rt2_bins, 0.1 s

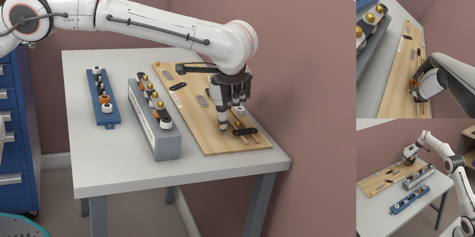R 776 -137 882, 16 -5 -99, 34 94 0, 12, tips 21 42 176, 22 90 179, 9 62 105, -14 57 94, -31 56 84. Base. Camera 373 -928 1392, 28 81 -51, 96 -28 8

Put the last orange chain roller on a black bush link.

0 128 128 128 128 128 128 255 128 128 128 128 128 128 128 128 128 128 128 128 128 128 128 128 128 128
